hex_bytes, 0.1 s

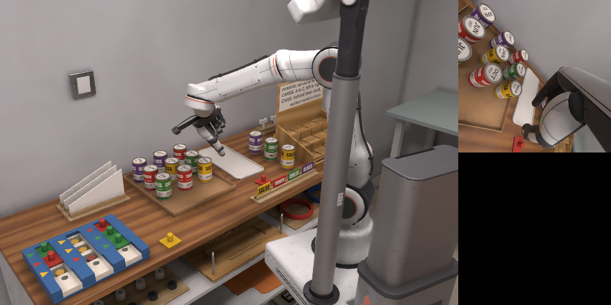R -45 646 1373, 42 89 18, -38 0 92, 27, tips 21 33 176, 21 100 178, 9 62 105, -14 57 93, -30 55 85. Base. Camera 820, 0 44 90, 100 0 0

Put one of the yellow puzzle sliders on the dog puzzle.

6EA90787A7F77E483ECE2800800800800800800800800800800800800800800800800800800
